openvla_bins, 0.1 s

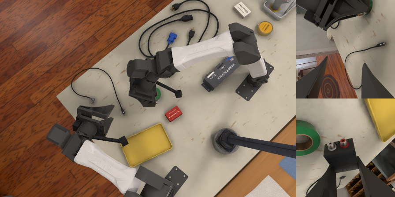R -10 10 1035, -42 55 72, 0 80 -60, 40. L -131 55 924, 26 -61 74, -15 73 66, 62. Camera 1070, -5 -27 -96

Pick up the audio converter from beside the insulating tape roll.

126 125 127 116 126 135 119 128 128 128 128 128 128 211
